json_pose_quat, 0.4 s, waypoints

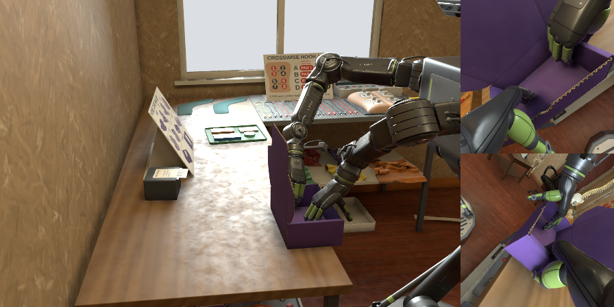R 493 -114 785, 22 0 -98, -1 100 0, 7, tips 14 45 123, 21 66 124, 4 68 124, -12 66 121, -27 69 109. L 420 51 789, -20 2 -98, -98 3 20, 96, tips 15 13 123, 21 -105 124, 4 -107 125, -13 -107 121, -28 -104 102. Base. Camera 802 1171 1447, -8 -93 -36, -100 9 -2
{"right": {"position": [0.493, -0.114, 0.785], "rotation": [0.109, -0.005, 0.994, 0.001], "gripper": 0.007, "thumb": [0.014, 0.045, 0.123], "index": [0.021, 0.066, 0.124], "middle": [0.004, 0.068, 0.124], "ring": [-0.012, 0.066, 0.121], "little": [-0.027, 0.069, 0.109]}, "left": {"position": [0.420, 0.051, 0.789], "rotation": [0.065, 0.691, -0.716, -0.077], "gripper": 0.096, "thumb": [0.015, 0.013, 0.123], "index": [0.021, -0.105, 0.124], "middle": [0.004, -0.107, 0.125], "ring": [-0.013, -0.107, 0.121], "little": [-0.028, -0.104, 0.102]}, "base": [0.000, 0.000, 0.000]}

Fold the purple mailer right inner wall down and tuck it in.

{"right": {"position": [0.493, -0.111, 0.789], "rotation": [0.107, -0.006, 0.994, 0.002], "gripper": 0.000, "thumb": [0.016, 0.055, 0.119], "index": [0.021, 0.063, 0.123], "middle": [0.004, 0.067, 0.124], "ring": [-0.012, 0.064, 0.121], "little": [-0.027, 0.068, 0.109]}, "left": {"position": [0.418, 0.054, 0.844], "rotation": [0.087, 0.701, -0.702, -0.089], "thumb": [0.014, 0.013, 0.123], "index": [0.021, -0.105, 0.125], "middle": [0.005, -0.107, 0.126], "ring": [-0.013, -0.106, 0.121], "little": [-0.028, -0.104, 0.103]}}
